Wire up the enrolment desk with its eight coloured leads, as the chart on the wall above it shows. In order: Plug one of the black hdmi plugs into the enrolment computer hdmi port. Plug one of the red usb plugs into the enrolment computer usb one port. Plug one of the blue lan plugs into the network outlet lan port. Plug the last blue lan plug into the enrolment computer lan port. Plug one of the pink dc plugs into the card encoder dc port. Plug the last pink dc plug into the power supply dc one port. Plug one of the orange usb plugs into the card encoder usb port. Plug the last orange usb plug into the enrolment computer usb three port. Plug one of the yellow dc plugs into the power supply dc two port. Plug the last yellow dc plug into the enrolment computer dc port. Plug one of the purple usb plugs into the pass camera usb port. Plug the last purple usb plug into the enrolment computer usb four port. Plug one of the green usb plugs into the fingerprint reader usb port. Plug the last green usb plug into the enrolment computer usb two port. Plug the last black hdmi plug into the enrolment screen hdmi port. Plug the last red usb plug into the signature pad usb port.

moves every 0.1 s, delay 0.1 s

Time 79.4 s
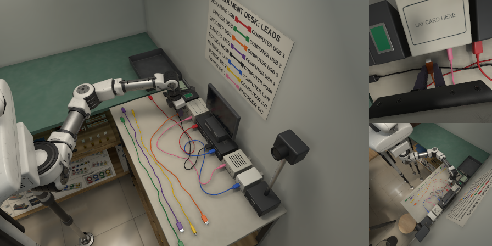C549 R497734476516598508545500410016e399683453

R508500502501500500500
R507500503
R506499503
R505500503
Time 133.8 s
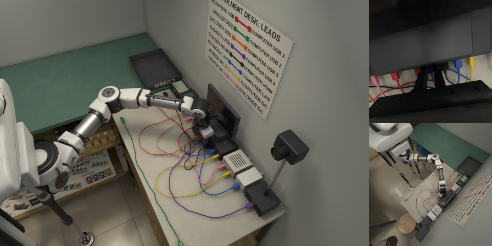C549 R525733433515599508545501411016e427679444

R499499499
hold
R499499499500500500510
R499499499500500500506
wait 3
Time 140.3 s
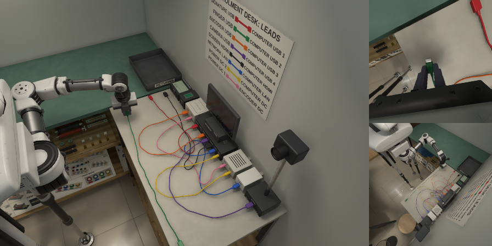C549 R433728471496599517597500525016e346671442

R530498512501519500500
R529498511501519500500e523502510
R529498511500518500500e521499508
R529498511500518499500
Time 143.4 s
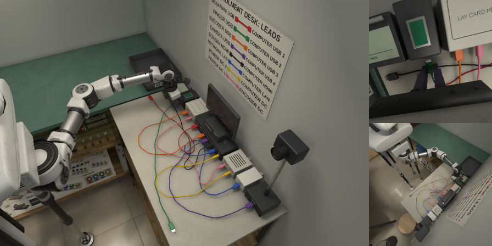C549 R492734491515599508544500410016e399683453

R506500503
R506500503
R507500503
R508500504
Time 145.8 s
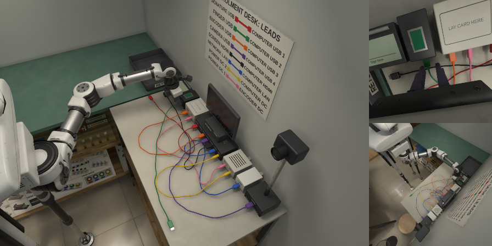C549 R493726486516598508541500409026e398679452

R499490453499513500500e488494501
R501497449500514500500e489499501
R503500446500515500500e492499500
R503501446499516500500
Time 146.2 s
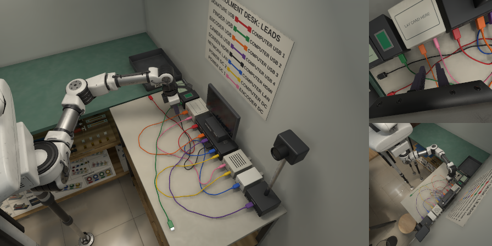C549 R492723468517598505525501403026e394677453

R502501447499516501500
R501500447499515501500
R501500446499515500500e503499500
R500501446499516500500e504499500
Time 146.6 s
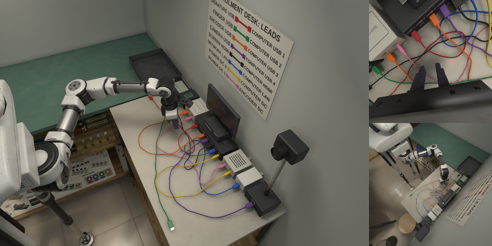C549 R493723442517598500499500400026e393677453

R500501447499516500500e509498499
R500501447499515500500
R499500447500515500500
R498500447500515500500
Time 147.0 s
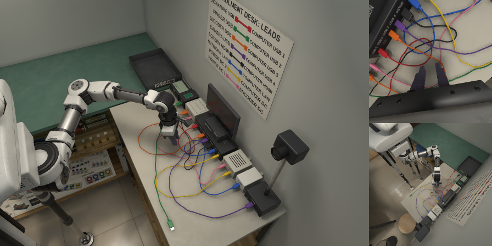C549 R492723422517598497479500402026e396677452

R499500447499515500500e519497497
R499500447499515500500
R499500447500516500500
R498500448500516501500
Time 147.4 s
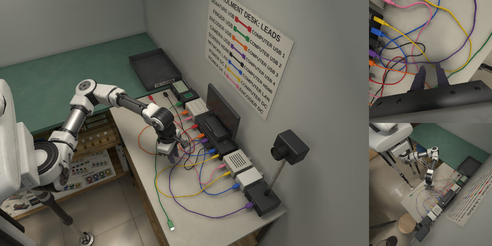C549 R491723399516598493457501410026e404676451

R498501448499515501500e531497491
R499502447499515500500e532498490
R499504447500515500500e535500488
R499505448500515500500e537501485
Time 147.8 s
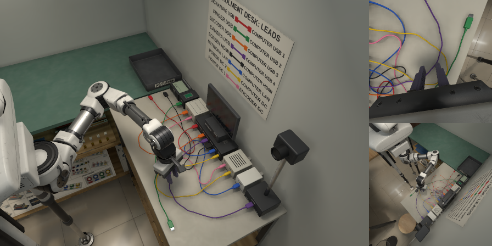C549 R490724373513599489435500424026e422676446

R498507448499515500500e536500483
R498507449499515500500e536501481
R498507451500515500500e536501479
R499506458500515500500e532502479
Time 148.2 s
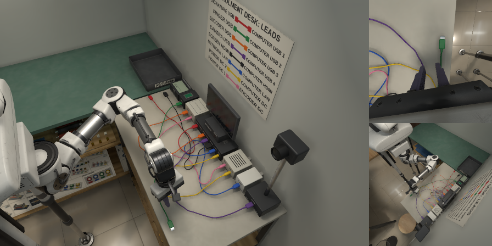C549 R489727351510599486420500441026e438676437

R499504468500515500500e525503482
R499503479499512500500e515503489
R499502488499507499500e508502493
R500501494
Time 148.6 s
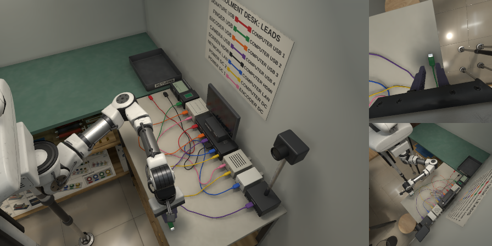C549 R489729341508599485411500455026e445677432

R500500498500501500500
hold
hold
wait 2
R500506500
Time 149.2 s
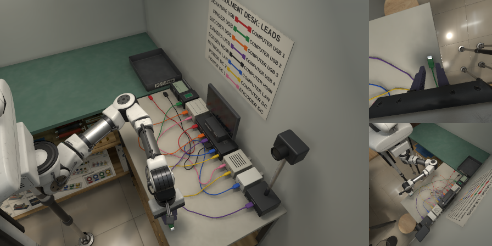C549 R489729340508599485410500456026e446677431

R500511499500501500500
R500514499
R499514500
R499514500
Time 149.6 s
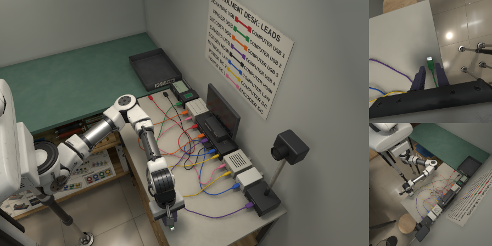C549 R489733340507599485410500457026e446679431

R500512500499500500500
R500510500
R500507501
R500504500
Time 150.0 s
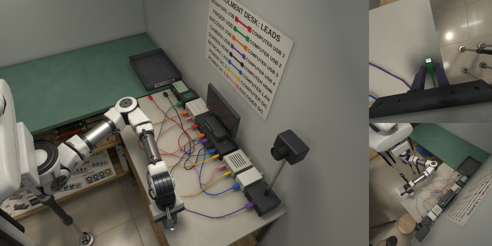C549 R488738340507598484410500457026e446682432

hold
hold
R500501500500500500474
hold
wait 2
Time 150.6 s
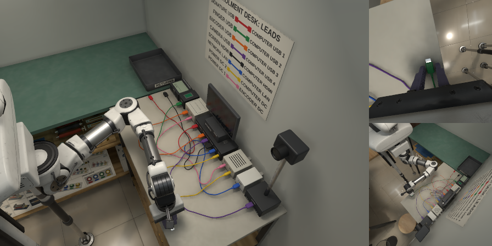C549 R488738340508598484410500457024e446683432

hold
hold
hold
hold
R501491501e499492500
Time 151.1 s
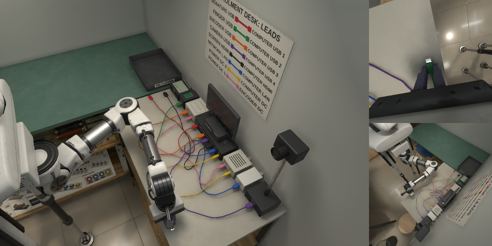C549 R488738340508598484410500457016e446683432

R501480505500498500500
R504475517500492500500
R506478530500487500500
R509486541500484500500
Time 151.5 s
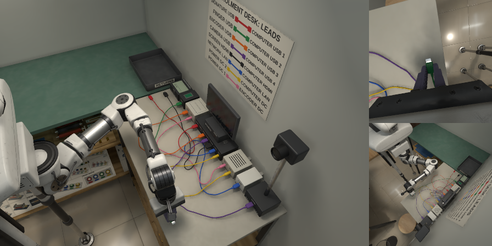C549 R490730347510598485415500448016e441678435

R510494547500482500500e469495519
R510498549500481500500
R510498550500481500500
R510498550500481500500
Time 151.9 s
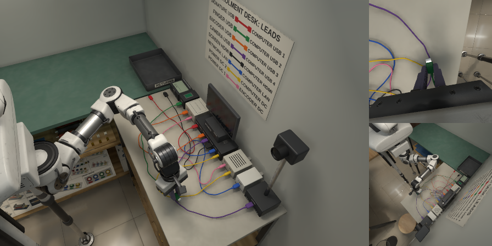C549 R495728368513598487433500426016e428677443

R510498549501481500500e474495511
R510498549501481500500
R509498550501481500500
R509499550500481500500
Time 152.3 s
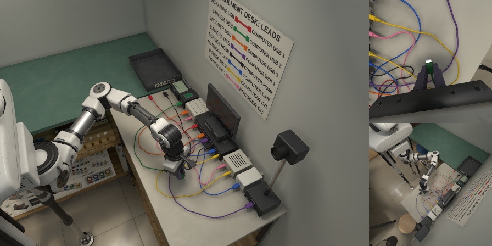C549 R499727389516598492456500410016e417677448

R509499550500481500500e483498505
R509499550500481500500e487496503
R509499550501481500500e488497503
R508499549501481500500e491498502
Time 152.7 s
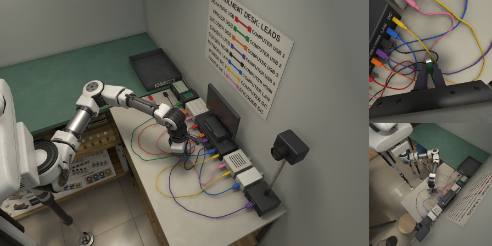C549 R503726408517598496480499402016e412676449

R508499550501480500500e491499502
R508499550500481500500e495499501
R508500549500481500500e499498500
R508504547501481500500e500501500
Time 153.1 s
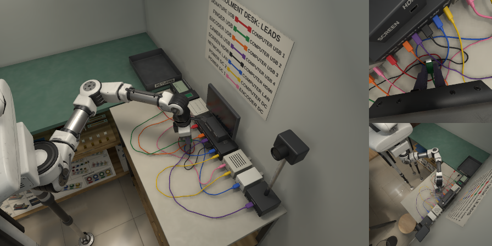C549 R507726432517599502513499401016e409676450

R509509542501481499500e502504500
R508515529501482499500e507504499
R507518515501484500500
R504514505500488500500
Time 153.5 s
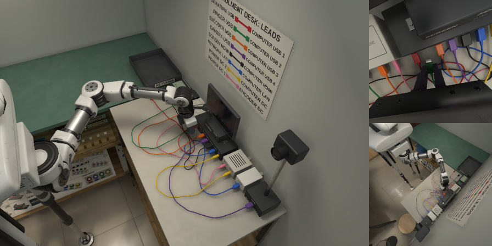C549 R510731445516598507536500407016e410677450

R502507502500493500500
R501503500
hold
hold
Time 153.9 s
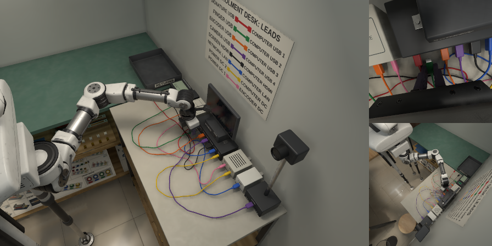C549 R511734446516598508544500410016e412678450

hold
R500500500
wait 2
R503500498
R506500497500499499500
R508501499
R509500502
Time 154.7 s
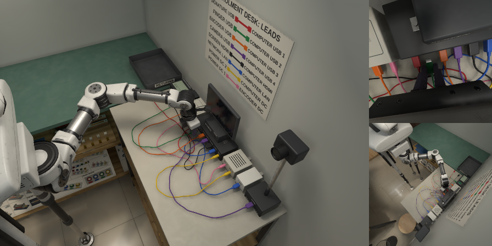C549 R513734445516598508545500411016e414679449

R508500503
R506500503
R506500503
R507501504
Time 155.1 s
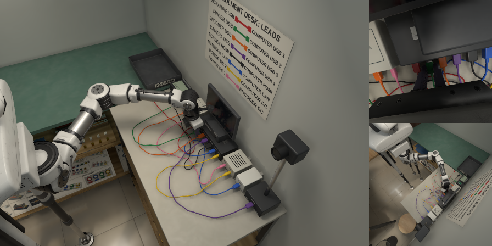C549 R516734446516598508545500411016e416679448

R508501504
R508501504
R507501504
hold
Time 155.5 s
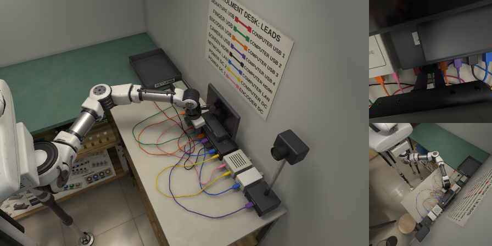C549 R517734447515599508545500411016e418680448

R502501501
R500501500
R499501499
hold
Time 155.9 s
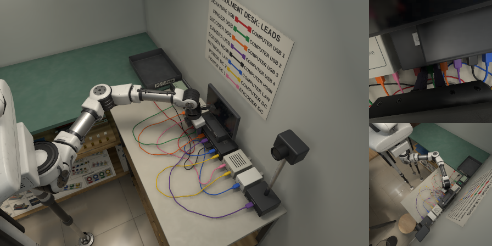C549 R517734447516598508545500411016e417680448

hold
R500500499500500500510
R500500499500500500507
hold
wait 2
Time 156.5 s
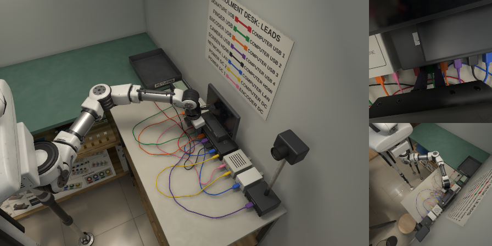C549 R517734447517598509545500411024e417680448

R499500500
R499499500e499496500
R496490500e498490500
R491481501500499500508
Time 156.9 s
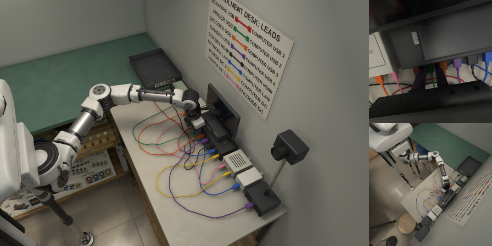C549 R517734447517598508545500411023e417678448

R484478506500495500500
R478480511499491500500
R474485517499486500500
R473492520500482501500
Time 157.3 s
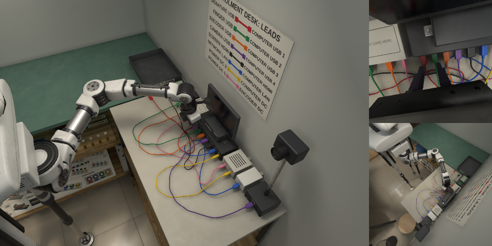C549 R511725449516598509551500414031e411674449

R473497523500481501500e478493503
R473500525500481500500e478495503
R474500527500480500500e480496502
R476501528499480500500e483496501
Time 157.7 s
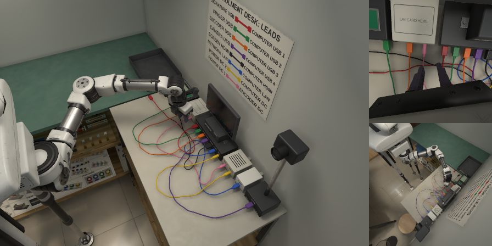C549 R499723459513598513573500431031e401672451

R479500529500481500500e487498501
R480500530500481500500e490499501
R481500531500481500500e493500501
R482500532500480500500e494498500
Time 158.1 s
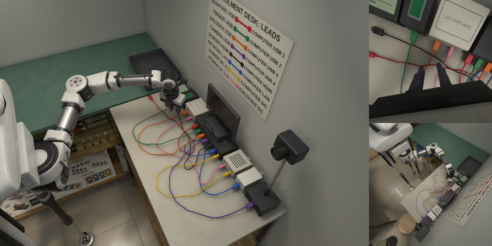C549 R489724473508598516591499459031e394671452

R483500532500480500500
R484500532500481501500
R485502533500481501500
R488503533500481500500
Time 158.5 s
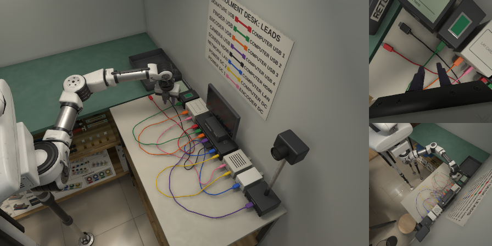C549 R482724487502598517599500487031e394672452

R490504534500481500500e509501499
R492505534500481500500
R494506534501480500500
R496508534501481500500
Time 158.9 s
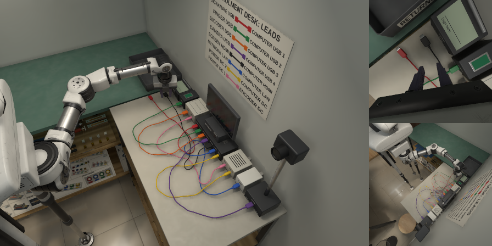C549 R478726502497599517599500516031e400673451

R498507530500482500500
R498506524500483500500
R499504514501488500500
R500502507501494500500
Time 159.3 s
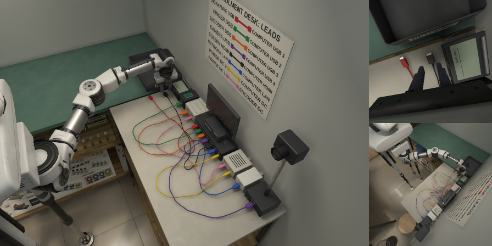C549 R477728513493599515592500540031e408676450

R500500503501497500500
R500500502
hold
hold
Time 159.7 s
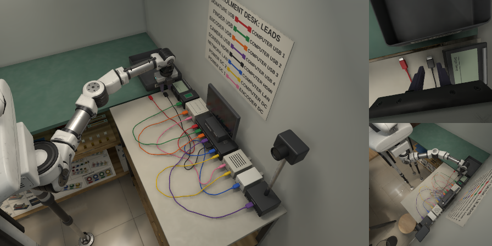C549 R477729515492598515589500546031e411677450

hold
R500505500
R500511499
R499514499
R499513500e498503501
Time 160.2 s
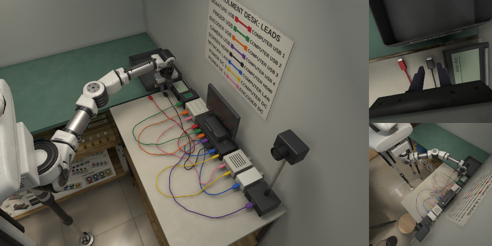C549 R477731515492598516589500545031e410678450

R500513500
R501513500
R500511500
R500507500
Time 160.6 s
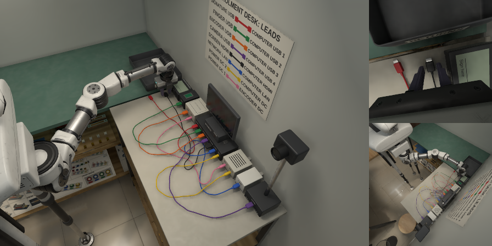C549 R477737515492598516589500545031e410680450

R500503500
hold
R500500500500500500469
hold
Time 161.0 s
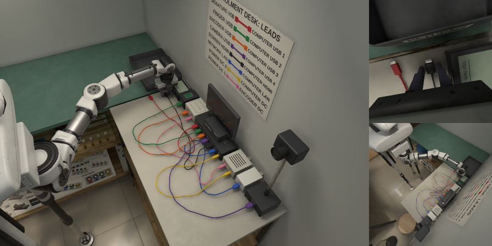C549 R477739515492598516589500545031e410681450

hold
hold
hold
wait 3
R497490498
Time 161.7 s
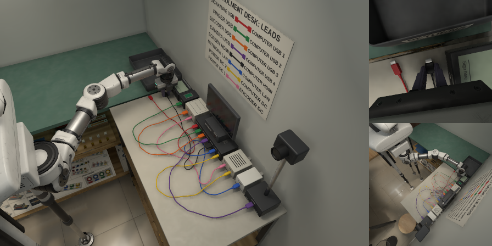C549 R477739515492598516589500545020e410681450

R494480493500502500500
R492474482500507500500
R490475470499512500500e465481503
R490481459499515500500e461481502
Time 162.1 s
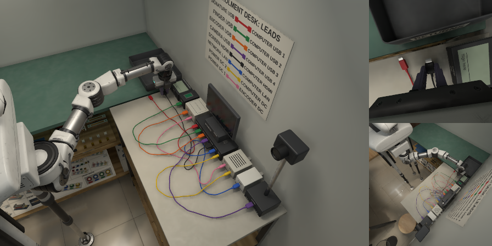C549 R474730510493598517592500539020e399675452

R491487452499516500500e461486500
R492491448499517500500e465490499
R492492447499518500500e470491498
R493492447499518500500e473493497
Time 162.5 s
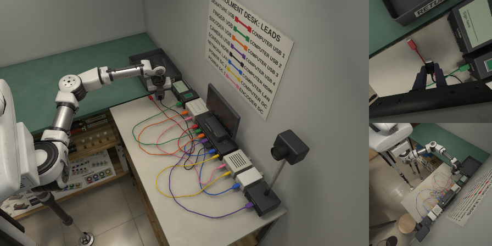C549 R470725489498598518599499515020e383669451

R493492447499518500500e477493496
R496492447499517501500e483493496
R500492447499517501500e491494497
R508492448499518501500e501495499
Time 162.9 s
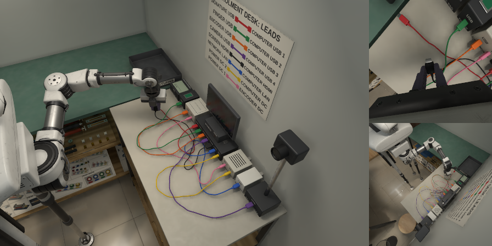C549 R467721470502598519600500492020e376667450

R516493450499518500500e511497501
R527494454499518500500e523497502
R535496459499518500500e534498502
R542496466499517500500e541499501
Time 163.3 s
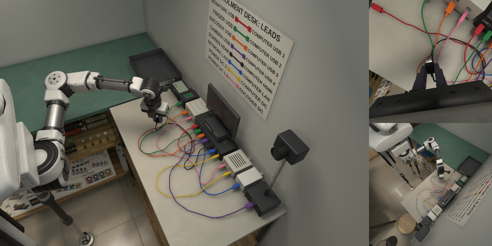C549 R473718448506598517594500466020e380665450

R546497473500517500500e545500499
R549498478500518500500e547502497
R551499482500518499500e547504495
R551500483500517499500e547504492
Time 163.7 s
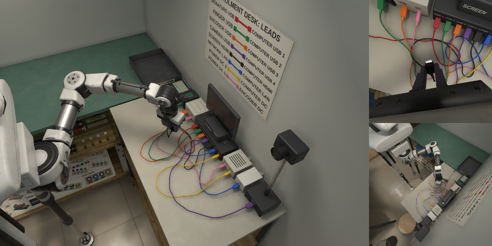C549 R493717436509599514582501443020e400665449

R551500483500517499500
R549500484500517499500
R545502487500517499500
R535507492501517499500
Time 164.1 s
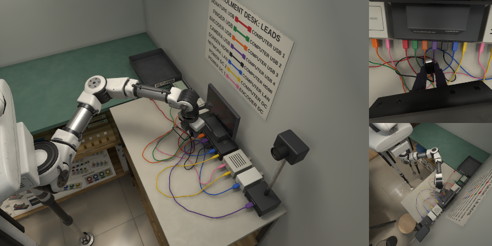C549 R514717428513599511564500424020e420668445

R523511497501515500500e518506493
R512509500500511500500
R506504501500506499500
R502503501500502499500
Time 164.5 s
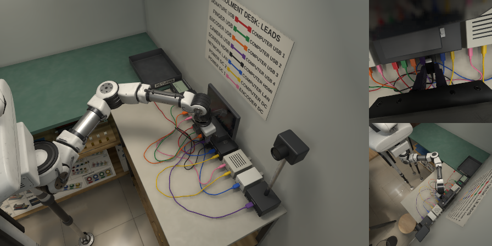C549 R526721426515599508545500411020e429671442

hold
hold
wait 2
R503500499
R506500498
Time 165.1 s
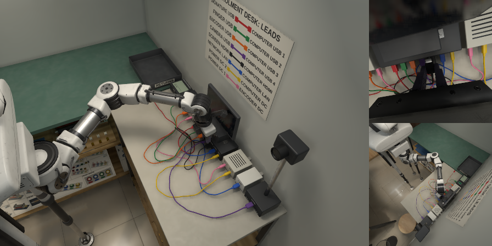C549 R526721426516598508545500410020e429671442

R507500499
R507500501
R507500503500500499500
R506500503
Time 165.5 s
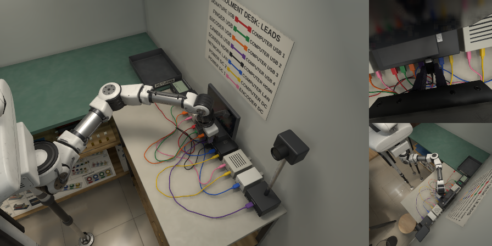C549 R529721426516598508545500411020e431672440

R506500503
R507500503
R507500504
R508501504
